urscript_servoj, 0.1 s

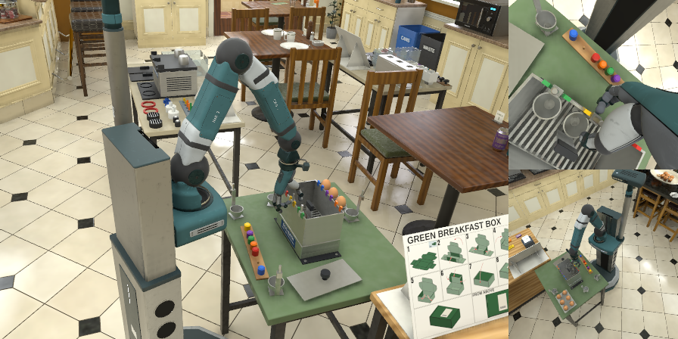R joints 6 17 133 26 -164, 440 -62 170, 60 -23 -77, -71 30 -64, 45, tips 15 36 123, 23 72 97, 4 120 123. Torso joints 677. Base. Camera -440 -996 1033, 51 69 -51, 82 -57 5
servoj([0.0987, 0.3031, 2.3234, 0.4624, -2.8565])
rq_move(136)
set_thumb([0.015, 0.036, 0.123])
set_index([0.023, 0.072, 0.097])
set_middle([0.004, 0.120, 0.123])
set_torso([0.677])
set_base([0.000, 0.000, 0.0000])

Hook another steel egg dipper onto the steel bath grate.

servoj([0.0978, 0.2584, 2.3269, 0.5031, -2.8556])
rq_move(131)
set_thumb([0.015, 0.034, 0.124])
set_base([0.000, 0.000, 0.0003])
